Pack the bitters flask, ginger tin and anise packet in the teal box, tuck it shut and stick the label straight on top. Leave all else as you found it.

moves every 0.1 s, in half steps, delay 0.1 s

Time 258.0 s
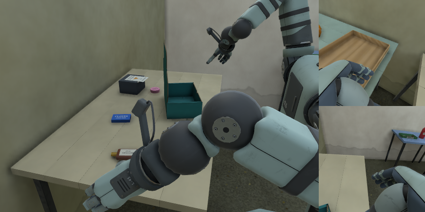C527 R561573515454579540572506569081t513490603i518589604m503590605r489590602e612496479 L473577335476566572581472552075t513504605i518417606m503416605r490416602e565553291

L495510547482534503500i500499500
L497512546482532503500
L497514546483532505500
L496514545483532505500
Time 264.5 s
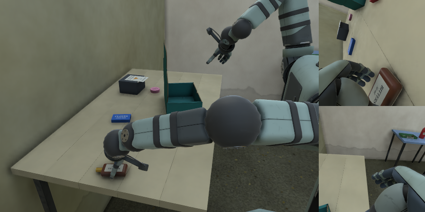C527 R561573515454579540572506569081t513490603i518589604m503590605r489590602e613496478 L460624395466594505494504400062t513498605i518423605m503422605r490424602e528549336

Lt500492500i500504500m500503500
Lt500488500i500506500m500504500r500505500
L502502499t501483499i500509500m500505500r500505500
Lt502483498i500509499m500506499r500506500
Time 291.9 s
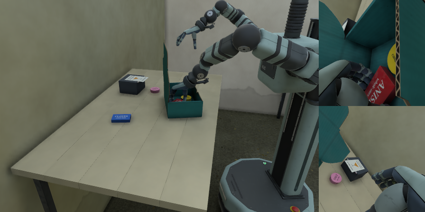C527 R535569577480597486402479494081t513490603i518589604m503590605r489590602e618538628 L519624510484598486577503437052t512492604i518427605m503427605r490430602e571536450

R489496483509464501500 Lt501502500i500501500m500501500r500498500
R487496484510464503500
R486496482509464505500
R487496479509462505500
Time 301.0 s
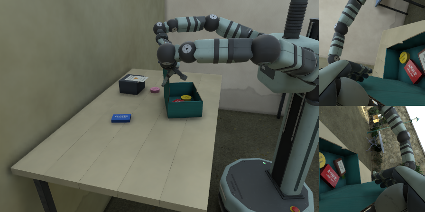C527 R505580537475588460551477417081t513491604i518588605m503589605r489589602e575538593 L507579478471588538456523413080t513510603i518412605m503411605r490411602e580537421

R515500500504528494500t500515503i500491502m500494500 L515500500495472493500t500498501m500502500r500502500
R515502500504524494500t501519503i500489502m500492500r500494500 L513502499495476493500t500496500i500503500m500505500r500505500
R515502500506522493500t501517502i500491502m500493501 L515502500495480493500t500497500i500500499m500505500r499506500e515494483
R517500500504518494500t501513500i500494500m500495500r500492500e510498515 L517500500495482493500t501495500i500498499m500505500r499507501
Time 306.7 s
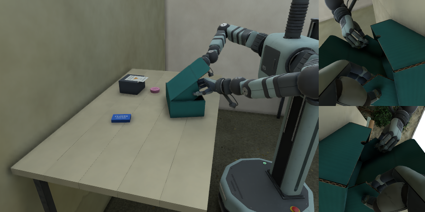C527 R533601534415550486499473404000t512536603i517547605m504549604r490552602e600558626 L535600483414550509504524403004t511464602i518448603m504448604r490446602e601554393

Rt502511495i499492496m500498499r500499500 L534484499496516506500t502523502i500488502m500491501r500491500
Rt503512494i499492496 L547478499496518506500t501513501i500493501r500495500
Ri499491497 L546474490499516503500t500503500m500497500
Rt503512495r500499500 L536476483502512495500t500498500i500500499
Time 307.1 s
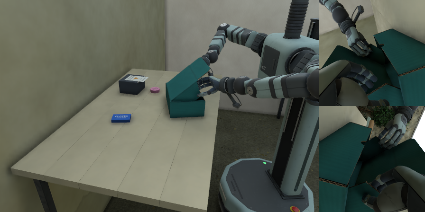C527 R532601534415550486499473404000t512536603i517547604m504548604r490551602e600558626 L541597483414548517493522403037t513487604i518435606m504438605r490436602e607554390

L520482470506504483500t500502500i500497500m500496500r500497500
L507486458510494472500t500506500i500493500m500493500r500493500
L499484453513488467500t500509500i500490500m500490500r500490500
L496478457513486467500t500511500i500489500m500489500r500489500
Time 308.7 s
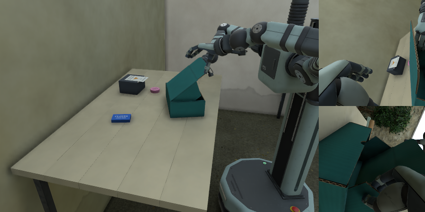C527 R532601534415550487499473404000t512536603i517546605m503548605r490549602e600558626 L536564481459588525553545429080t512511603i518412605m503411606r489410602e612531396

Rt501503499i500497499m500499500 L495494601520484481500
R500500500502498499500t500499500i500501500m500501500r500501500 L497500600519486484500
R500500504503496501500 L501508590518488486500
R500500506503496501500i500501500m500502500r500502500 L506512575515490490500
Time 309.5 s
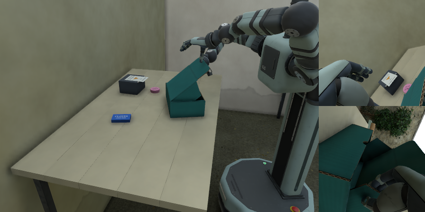C527 R533601536415551485503476403006t511532603i517549605m503552605r490553602e603558628 L536566515472588539572546449080t513511603i518412605m503411606r489410602e594518420

R538480502503494507500t501485501i500510500m500509500r500509500
R549476504503492507500t500491501i500507500m500505500r500505500
R542476513499494498500t500497501
R529480525496498489500
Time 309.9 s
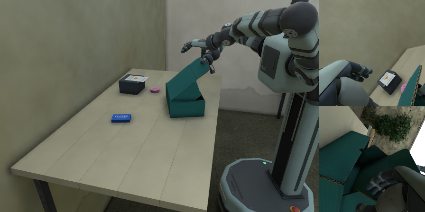C527 R539598537414547482508478403031t513518604i517560605m503561605r490562602e609559631 L537567515472588539572546449080t512510603i518412605m503411606r489410602e594518420

R510482537491504478500 L502500499
R496486545490506470500
R480492542490504470500 L506504500t501501500
R465498536492500473500t500503499i500499500m500499500r500499500 L511510500501502502500
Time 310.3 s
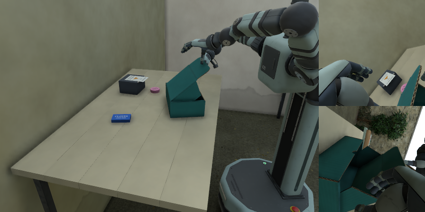C527 R542594544421558480504472404032t513517605i517561605m503561605r490562602e620561634 L537567515472588539572546449080t512510603i518412605m503411606r489410602e594518420

R439508524495492483500t500502499r500496500 L517520500503506501500
R415516512499484492500t500506499i500498500 L523528499503508503500e487526484
R397524502499480498500t500500501i500499500r500499500e408472463 L528534500503508503500
R390526499500476500500t500499500r500499500 L529536502503508503500t501501500
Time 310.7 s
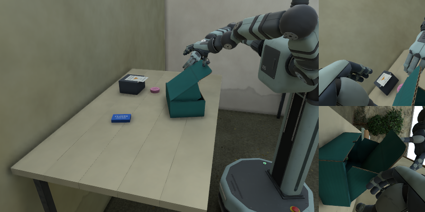C527 R530596550431568474504468405028t513520604i517560605m503561605r490559602e613557632 L540571516472587541570547447080t512510603i518412605m503411606r489410602e593521418

R389526497501476502500t500505499i500496500m500498500 L529538502503508503500t501501500
R395522495501478504500t500501500i500499500m500499500 L526538500504508505500
R410522480501480502500m500501500 L523540499504510505500
R430518463501484502500t500505499i500497499m500498500 L522540500503510503500
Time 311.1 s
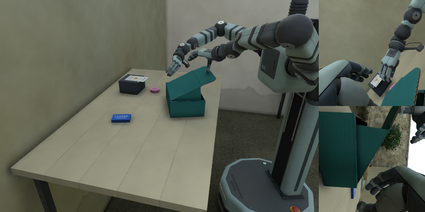C527 R507602549437567462521468408023t513523604i517558605m503559605r490558602e591555620 L545579516473585544566550444080t513511603i518412605m503411606r489410602e591527415

R455514440501490502500t500499500i500499500m500499500 L520540501503508503500
R477510421501496502500t500501500m500500501 L520542501503508503500
R496506405t500497501m500499501 L517542500503508503500
R509504398m500499500e471508460 L513538499503508503500
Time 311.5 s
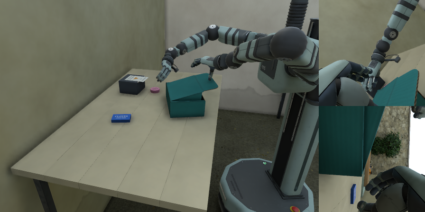C527 R496606537440567457529468410023t513523604i517557605m503559605r490558602e578557607 L549588517474584548561553441080t513510603i518412605m503411606r489410602e587535413

R516506410 L509530501503506503500
R520510432500500500500 L506520500503504503500
R522512459 L504508500
R522514480
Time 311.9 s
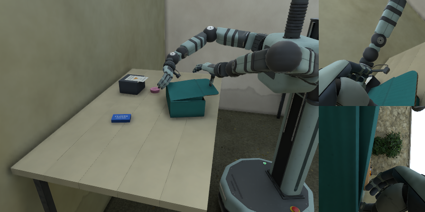C527 R499608518440567457529468410024t513521605i517557605m503558605r490558602e573558600 L551594517475582551557555439080t513510603i518412605m503411606r489410602e585542411

R516510496
Lt500502500
hold
hold
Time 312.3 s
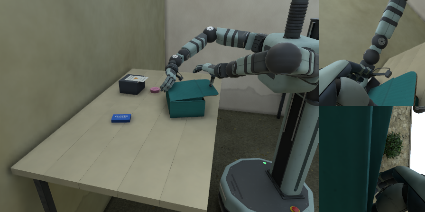C527 R501610516440567457529468410024t513521605i517557605m503558605r490558602e573559600 L551594517475582551557555439080t513511603i518412605m503411606r489410602e585543410

hold
Lt499501500
hold
R501498502
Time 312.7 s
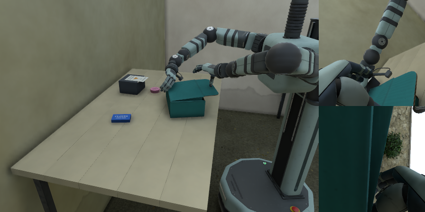C527 R501610516440567457529468410024t513521605i517557605m503558605r490558602e573559600 L551594517475582551557555439080t513511603i518412605m503411606r489410602e585543410

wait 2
Lt499500500
L502502499
R504500499 L506510498
L509520496503500503500
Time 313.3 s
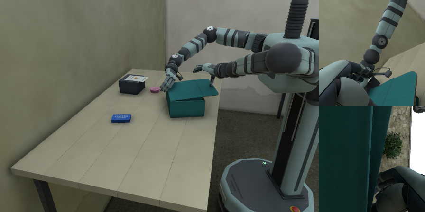C527 R501610516440567457529468410024t513521605i517557605m503558605r490558602e573559600 L551595517475582551557555439080t513511603i518412605m503411606r489410602e585543410

R504500499 L514534497509500507500t499500500
R504500499 L516544496514498509500
R506502498 L512550493516498513500t501501500
L506552493517498515500
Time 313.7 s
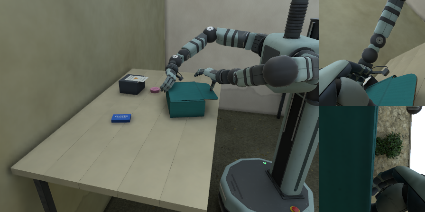C527 R502610516440567457529468410024t513521605i517557605m503558605r490558602e573559601 L553601516471578556555561443080t511510603i518412605m503411606r489410602e583554408

R504504500i501501500 L499554492517496515500
R504504499 L493550492516496513500t501503499e510596498
L491542493513496512500t500503499e508572503
L490534496510498509500e505550507
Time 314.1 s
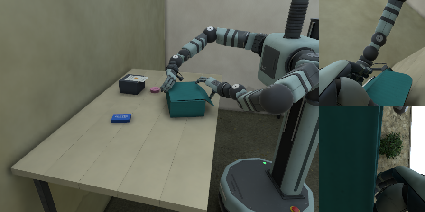C527 R502610516440567457529468410024t512521605i517557605m503558605r490558602e573559601 L553610515463568563550572452080t513508604i518412605m503411606r489410602e584574406

Ri501501501 L484526498t499506498
L478506498
Rt500499500 L478490498
L478478498t495500500
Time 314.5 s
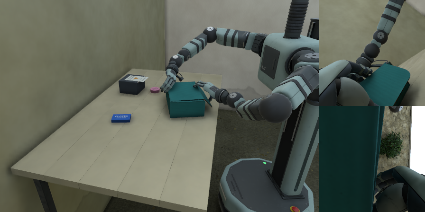C527 R502610516440567457529468410024t512521605i518558606m503558605r490558602e573559600 L550614514461564566548575455080t517513603i518412605m504410605r490410602e585580407

L478462498500498500500
L478452500498496501500t492493503
L480444499498492501500t490490504
L478440498497488499500t488488504
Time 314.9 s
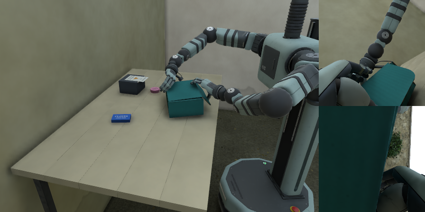C527 R501610516439567457528468410025t512520605i517557606m503558605r490558602e573559600 L546609514461565565550574455080t519520600i518412605m504410605r490410602e584574406

Rt501501499i502503500 L474446500495488498500t487486505
Rt501501500 L473458502492492497500t490487504
Ri501504500 L464472501491492495500t493488503
Ri501504500 L457484500490492491500
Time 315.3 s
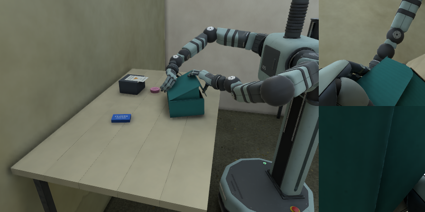C527 R502610516439567457528468410024t513521604i518556605m503558605r490558602e573559601 L542599514457568560555572457080t511513602i518410604m504410605r490410602e583564407

L458496502486494486500t496489503i499502501
Ri501504500 L460502503483498483500t497489503i499503501
Ri501505501 L465506505479500480500t495487503i499502501
L473506508476500477500t492485504
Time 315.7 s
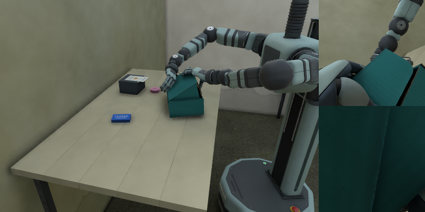C527 R502610516440567457529468410024t512521605i518556605m503558605r490558602e573559600 L536598514463577552563562453080t515515602i518411604m504410605r490410602e581553411

L481506507473500476500t490482504e487444544
L487508505476500477500t489481505
Ri501505501 L493514505476500477500t489480504
L497520508475502475500t489481503i501506502
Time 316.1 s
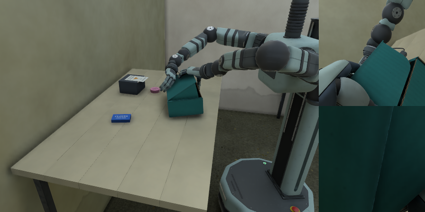C527 R501610516440567457528468410024t512521605i517557605m503558605r490558602e573559600 L533599515476589539571543445080t516514602i517406602m503408605r490410602e580542418

L501516508478504477500t489482503i501506503
L505512507483504483500m500501500
Ri502505500 L503508503487504490500
hold
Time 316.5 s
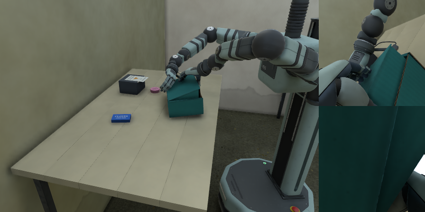C527 R501610516440567457528468410024t513521605i517557606m503558605r490558602e573559600 L535602516489595528575526440080t511509604i517411604m503410605r490410602e578536425

hold
Lt493489501
R507504497i502505501 Li502505502m501503501
Lt493490501m501504501
Lt494491501
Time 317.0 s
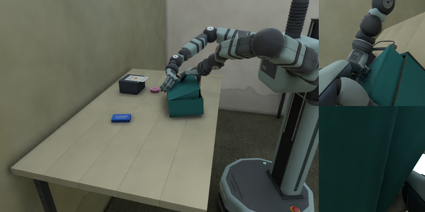C527 R501610516439567457528468410024t513521605i517557605m503558605r490558602e573559601 L535602516490596527576525439080t511507604i517410604m503409605r490410602e578535425

Lt494491501
Lt494492501
L499506503493500494500
L501506502493494492500t494492501m500503501
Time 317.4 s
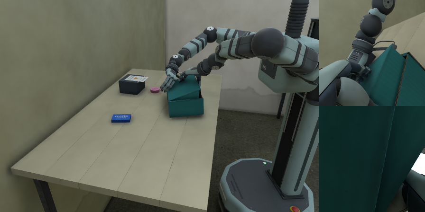C527 R502610516439567457528468410025t513521605i518558605m503558605r490558602e573559601 L535602516490596527576525439080t512508604i517411604m503410605r490410602e578535425

L505510502489490489500t494493501
L507516501489488487500
L504522500492488490500t497495501
L502526499497492497500
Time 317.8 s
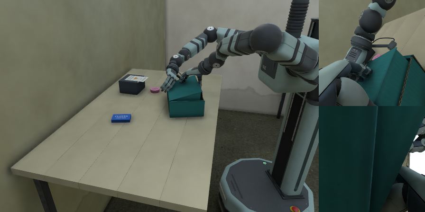C527 R502610516440567457529468410025t513521605i518559606m503558605r490558602e573559601 L537603516493597523581519445080t508507604i519413605m504410605r490410602e578533429

R500498496i501503500 L503532497498498501500t500497500i499500500m499503501
R497488497 L503534497499500503500t501498500
R490474497500502500500 L503532497501498502500t502499500i499498499
R486462501497506499500i499500500 L503528497501498502500m498503501
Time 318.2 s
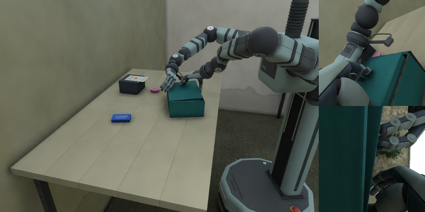C527 R501608516440567457528468410026t513521605i519561606m503558605r490558602e573558600 L537607517488596525581524447080t510508603i518414605m505411605r490410602e576535430

R487466505494514496500t500498500m500502500r500502500 L503518497498502501500t502494502i499502500m498505500r500503500
R489478511491522493500 L499492498492510501500t501496501i500505500m498508500r500507500
R494488513488528492500m500502500 L497470497487520501500i500507499m499511500r500510500
R497492514486532491500t500499500 L495452493486528503500i500506499m500512501r500510500
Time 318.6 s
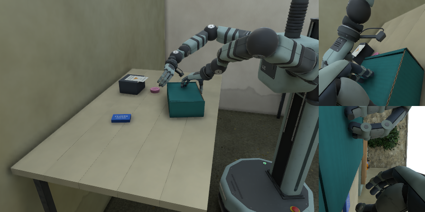C527 R498603517438568461517462409028t513519605i518560605m503560605r490560602e574556602 L537608516488597522578523442077t513508604i518420607m503415605r490415602e576536429

R501494513486534491500 L493448483484532504500m500511500r500510500
R499494513487534490500e511516517 L488460470483532507500t499499500i500504499m500511500r500510500e518490476
R498496512487532490500e507516512 L480476456484532509500i500507500m500511500r500511500
R496498512487532490500 L477488447486532508500i500510500m500505500r500505500
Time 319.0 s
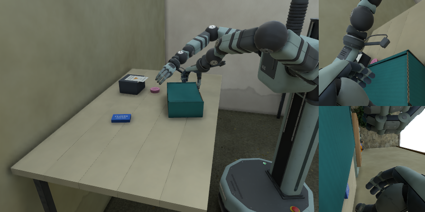C527 R498602521434569470491453412029t513519605i518560605m503560605r490560602e577558606 L535599512488598514562518424063t512505604i518427605m503430605r490429602e581531426

R496494512486532491500 L473492442486532508500i500505500m500504500r500505500
R497494514486532491500 L473494442484532509500i500504500
R499494513486532491500 L473494442484532509500t500491501m500502499r500502500
R497496514487534490500 L474496441486532508500t500498500m500501500
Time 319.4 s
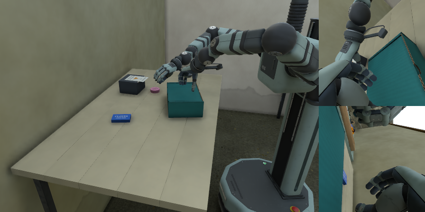C527 R496601524433571478468446422029t513519605i518560605m503560605r490560602e578560608 L529597500485599506542512410057t512504604i518434606m503435605r490435602e584531420

R496496512487534490500 L475496443487530510500t500496500
R496494512487532490500 L474496446487530510500t500495500
R496494512486532491500 L480494454488526507500t500491500
R495496515486532491500 L487496468491518506500t500489500
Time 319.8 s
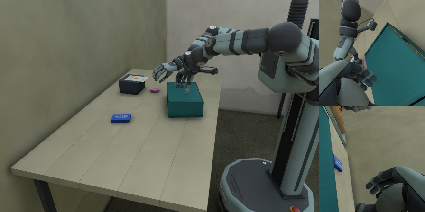C527 R495600527434574487447442438029t513519605i518560605m503560605r490560602e578559608 L523597488479598501520505402049t512497605i518435606m503436605r490435602e586531418

R496498517486532493500e492506490 L493498483494510502500t500498500i500502500
R495498519487532494500e492508490 Lt500493499i500505499m500502499
R492500523485534495500e492514490 Lt500498500i500499500m500499500
R489500526484534498500 Li500499500m500499500
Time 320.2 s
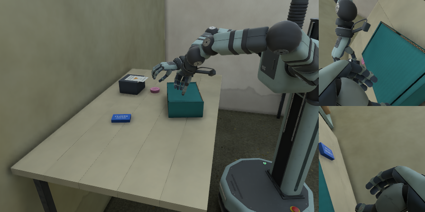C527 R494600531436577495431440459029t513519605i518560605m503560605r490560602e577560607 L521596485478598499514502401039t513489604i518438605m503437605r490435602e586530418

R488506529485532500500 Lt500498500i500497500
R484508530486532501500
R485508532486534503500 L502498499
R484508536484534504500
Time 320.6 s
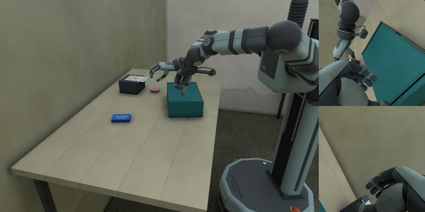C527 R490602538436577501424437484029t513519605i518560605m503560605r490560602e576563605 L521596485478598499514502401039t513487604i518435605m503435605r490435602e586530418

R485510538484532504500
R486512540485532506500
R488514539486532508500
R488512539488532507500
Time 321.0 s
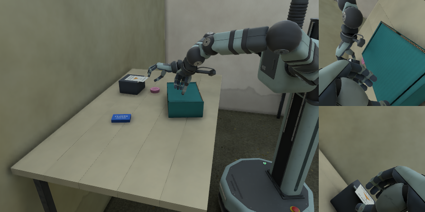C527 R487604546434575508426434509029t513519605i518560605m503560605r490560602e574567603 L521596485478598498514502401038t513486604i518435605m503435605r490435602e586530418

R489510532490526506500
R494506522493518505500
R498502512497510503500
R501500504498504501500
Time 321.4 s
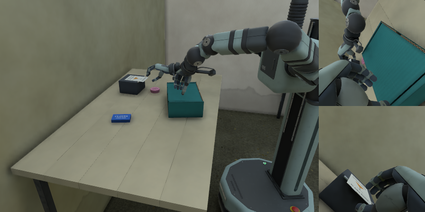C527 R485607552433573515431432526029t513519605i518560605m503560605r490560602e573570601 L521596485478598499514502401038t513486604i518435605m503435605r490435602e586530418

hold
hold
hold
R494502502
R489506504
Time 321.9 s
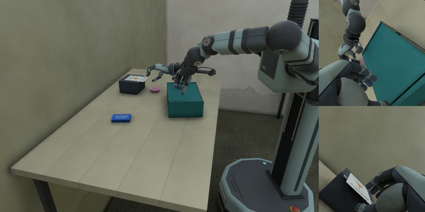C527 R485607553434573515431432527029t513519605i518560605m503560605r490560602e573571601 L521596485478598499514502401038t513486604i518435605m503435605r490435602e586530418

R480510508
R473514508
R471510509
R476504510
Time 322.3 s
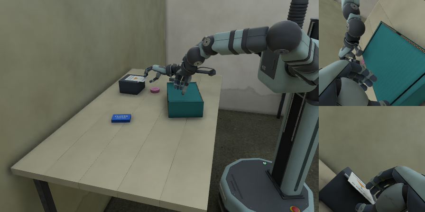C527 R480609554434573515431432527029t513519605i518560605m503560605r490560602e572571599 L521596485478598499514502401038t513486604i518435605m503435605r490435602e586530418

R481500507
R487498505
R494498502
hold
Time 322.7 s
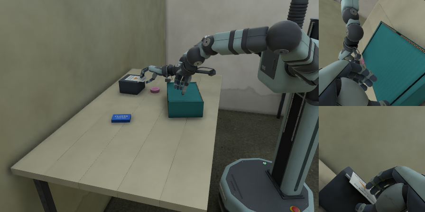C527 R476610556434573515431432527029t513519605i518560605m503560605r490560602e571571597 L521596485478598499514502401038t513486604i518435605m503435605r490435602e586530418

hold
Rt500502500i500498500m500498500r500499500
Rt500506500i500494500m500495500r500496500
hold
R501498502500502500500t500505500i500494500m500495500r500496500
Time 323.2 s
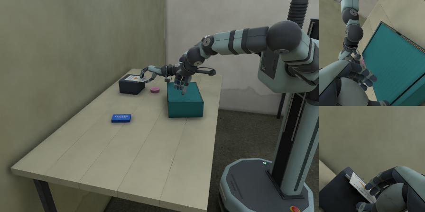C527 R475610556434573515431432527022t513522605i518557606m503557605r490558602e571571597 L521596485478598499514502401038t513486604i518435605m503435605r490435602e586530418

Rt500504500i500494500m500495500r500496500
R502498499t500504500i500494500m500495500r500496500
Rt500505500i500494500m500500499r500496500
Rt500505500i500494500m500501500r500496500
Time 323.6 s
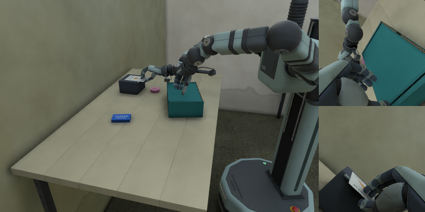C527 R475610556434573515432432528012t513527605i518550606m503553606r490553602e571571597 L521596485478598499514502401038t513486604i518435605m503435605r490435602e586530418

Rt500501499i500497499m500499499r500495500
Rt500505498i499495498m500497500r500493500
Rt501508497i499493497m500496499r500496500
R502498499t501507498i499495498r500498499
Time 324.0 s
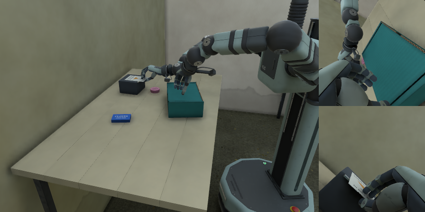C527 R475609556433573515432432528009t513529604i518548606m503551605r489549603e571571597 L521596485478598499514502401038t513486604i518435605m503435605r490435602e586530418

R501492502r500497499
R499482503t501506498i500495498
R497470503r500498499
R496458501r500499500e500498504
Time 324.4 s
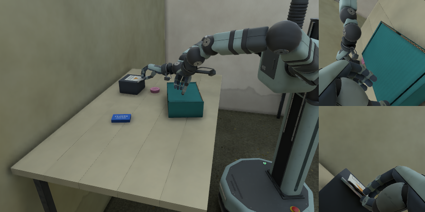C527 R475607556434573515432432527002t513534603i517545605m503550604r489546602e571570597 L521596485478598499514502401038t513486604i518435605m503435605r490435602e586530418

R498446501t499502500e501498504
R498434501e501494502
R496424501i500497499m500499500r500499500e498492501
R496422501t500501500
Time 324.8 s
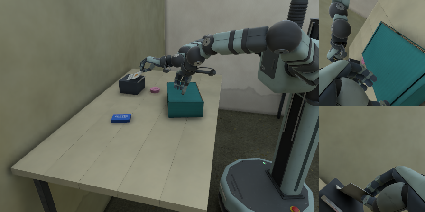C527 R474595556434573515432432528000t513535603i518544604m503550604r489546602e572569599 L521596485478598499514502401038t513486604i518435605m503435605r490435602e586530418

R496428501t500498501i500499500
R498444501501500502500
R500464500
R500482500t500501499
